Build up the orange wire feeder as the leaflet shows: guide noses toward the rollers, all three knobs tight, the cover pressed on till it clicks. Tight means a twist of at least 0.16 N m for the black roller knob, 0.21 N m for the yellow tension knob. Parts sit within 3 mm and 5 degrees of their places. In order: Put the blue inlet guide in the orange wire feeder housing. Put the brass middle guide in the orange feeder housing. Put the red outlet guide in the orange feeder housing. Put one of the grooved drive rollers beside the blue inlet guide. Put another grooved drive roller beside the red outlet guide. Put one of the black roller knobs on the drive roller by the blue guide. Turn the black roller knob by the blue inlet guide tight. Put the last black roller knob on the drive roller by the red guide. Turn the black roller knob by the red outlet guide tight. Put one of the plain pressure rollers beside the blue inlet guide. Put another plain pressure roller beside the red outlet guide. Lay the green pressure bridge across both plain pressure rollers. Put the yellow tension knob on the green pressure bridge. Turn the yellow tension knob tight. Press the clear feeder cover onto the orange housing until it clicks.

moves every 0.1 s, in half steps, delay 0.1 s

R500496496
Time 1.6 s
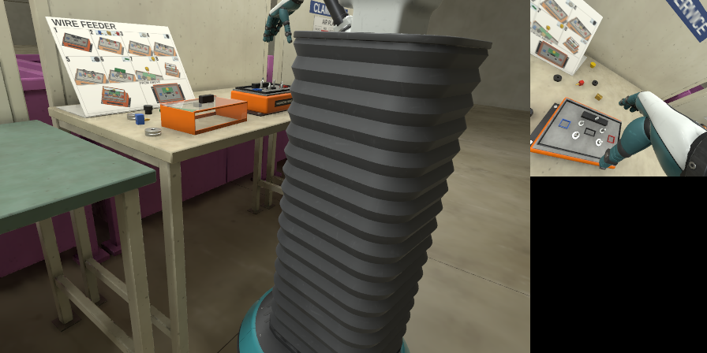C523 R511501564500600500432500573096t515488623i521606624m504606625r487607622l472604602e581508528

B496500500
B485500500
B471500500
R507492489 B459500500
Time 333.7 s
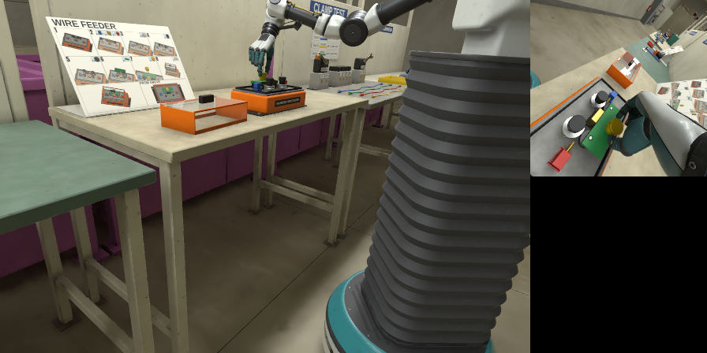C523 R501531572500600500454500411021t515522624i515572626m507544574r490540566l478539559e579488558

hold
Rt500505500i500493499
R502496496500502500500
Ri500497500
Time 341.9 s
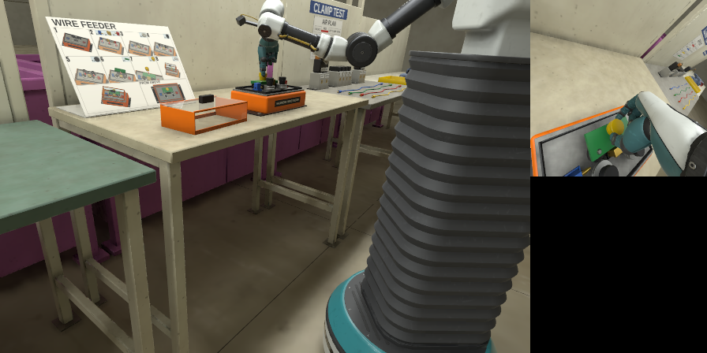C523 R500531572500600500498500600013t512528624i516567625m507545563r490542556l478542551e576504528

R508496499500512500500
R508496499500512498500t509530488r500501500
R508496499500510498500
R508496499500510500500
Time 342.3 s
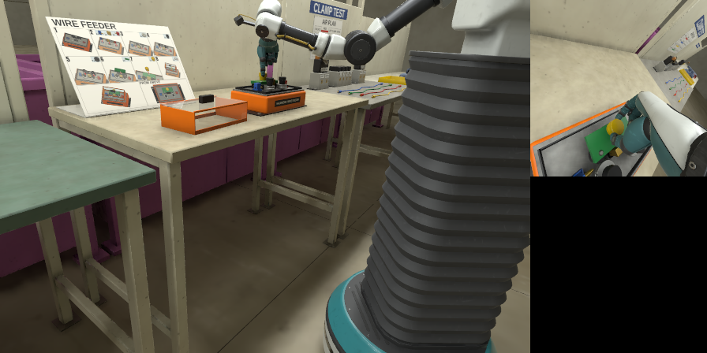C523 R500531572500600500504500600013t512528624i516567625m507545563r490543556l478542551e575503527

R506496499500512500500
R506496499500512498500
R506496499500512498500
R506496499498512498500t510531488
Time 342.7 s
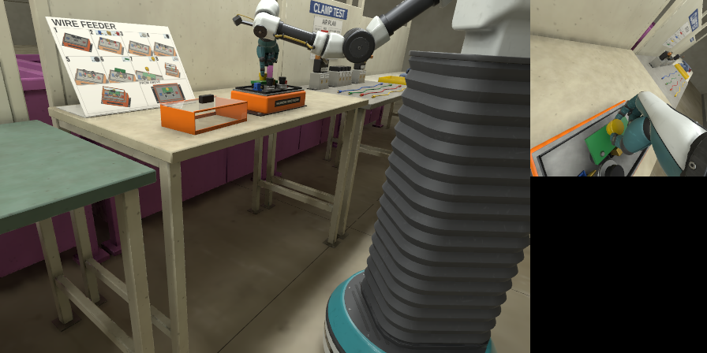C523 R500531572500600501511499599013t511527624i516566625m507545563r490543556l478542551e574501526

R506496499498512500500
R506496499500510500500t511531488
R506496499500510500500
R506496497500512500500t512531488i504471488
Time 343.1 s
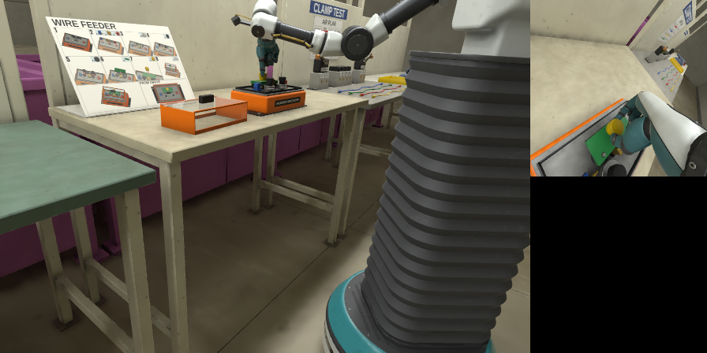C523 R500531572500600501519499598013t511527624i516566625m507545563r490543556l478542551e572500526

R506496497498512500500
R504496498498512498500
R504496498498512498500t513531487i502470487
R504496498500510500500
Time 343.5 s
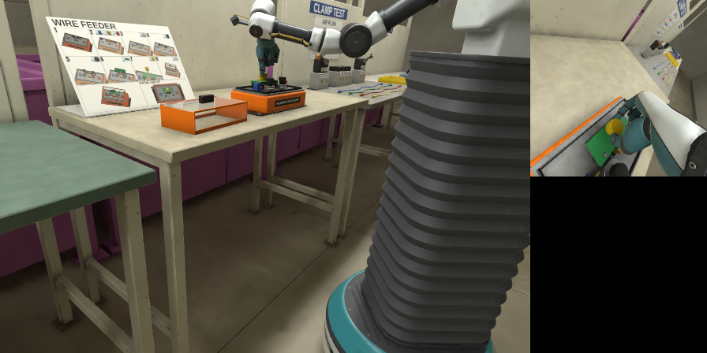C523 R500531572500600500527500596013t511527624i519566625m507545563r490543556l478542551e570497526

R504496498500508500500
R504496498500506500500t515532487
hold
hold
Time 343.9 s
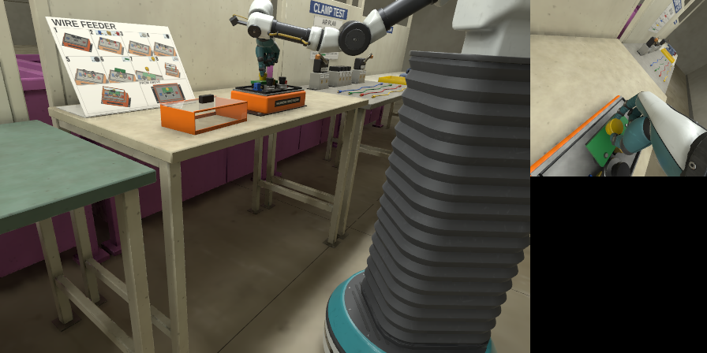C523 R500531572500600501529499596013t512527624i519566625m507545563r490543556l478542551e570497526

Rt511521493i500479492
Rt503505499i500495499
Rt500499500i500501500
Rt500497500i501504500
Rt501492500i500507500m500500501r500500501l500500501
Rt503492500i499509500m500499505r500498504l500499504
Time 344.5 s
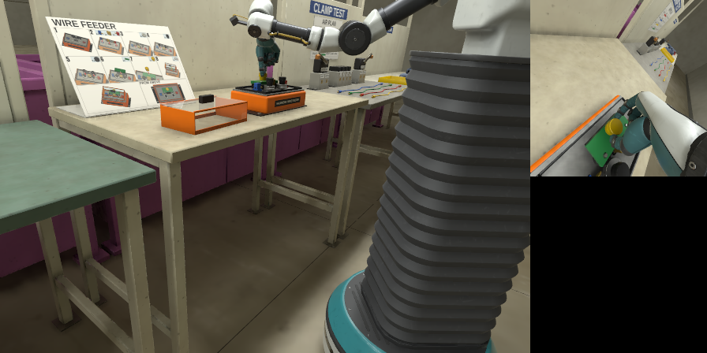C523 R500531572500600501530499595023t512521624i519572625m507545563r490543557l478542551e569496526

Rt503495500i497504500m500499506r500499503l500499503
Rt502499500m500500506r500498506l501498505
R502490498i498499500m499500506r500500504l501500503
R502470496m499500505r500500504l500500503
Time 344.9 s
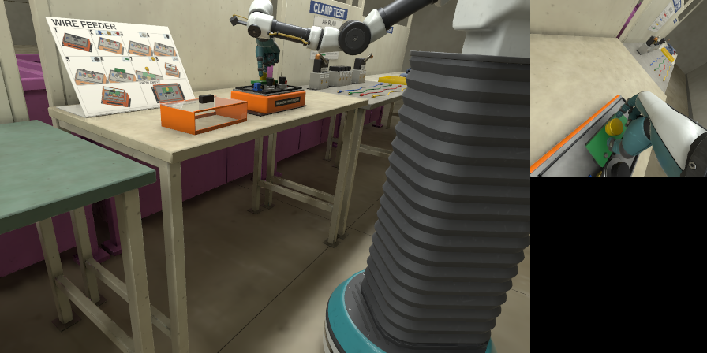C523 R500531572500600500530500595026t514518624i516575625m506544571r490541562l478540556e569496526

R499454488500496500500i499500500r500500502l500500502
R487450463500488500500r500500502
R475464438500480500500
R467490419500476500500t501501501r500499501l501500501
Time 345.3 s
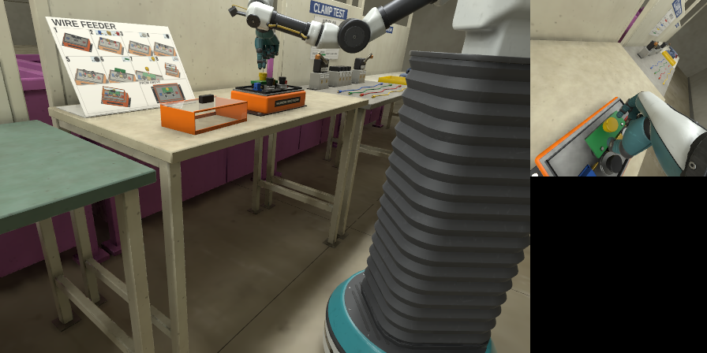C523 R496522564500600500520500598026t514518624i515575625m506544574r490541565l478540558e567495522

R465514415500474500500
R464526411500472500500r500499501l500499501
R465526415500474500500
R467526417500474502500
